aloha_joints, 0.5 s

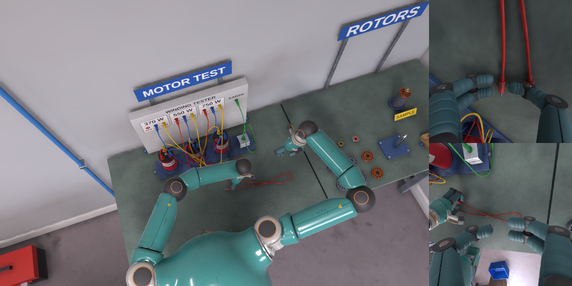R joints 103 121 -75 112 119 -81 106, 393 -439 192, 9 20 -98, 0 -98 -20, 22, tips 0 -20 130, 12 19 131, -12 19 130. L joints 123 -5 -91 61 -91 83 -118, 419 -209 9, 18 13 -98, -86 51 -8, 21, tips 0 20 129, 12 -19 130, -12 -19 131. Torso joints 394. Base. Camera -91 -37 1548, 42 -9 -90, -31 -95 -5
[2.141, -0.079, -1.587, 1.066, -1.595, 1.442, -2.065, 0.17, 0.000, 0.020, 0.129, 0.012, -0.019, 0.130, -0.012, -0.019, 0.131, 1.802, 2.108, -1.306, 1.951, 2.076, -1.408, 1.844, 0.17, 0.000, -0.020, 0.130, 0.012, 0.019, 0.131, -0.012, 0.019, 0.130, 0.394, 0.000, 0.000, 0.000]

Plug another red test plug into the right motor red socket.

[2.123, -0.093, -1.599, 1.035, -1.603, 1.428, -2.082, 0.17, 0.000, 0.021, 0.130, 0.012, -0.019, 0.130, -0.012, -0.019, 0.131, 1.802, 2.107, -1.307, 1.949, 2.077, -1.408, 1.842, 0.18, 0.000, -0.021, 0.129, 0.012, 0.020, 0.130, -0.012, 0.019, 0.130, 0.394, 0.000, 0.000, 0.000]
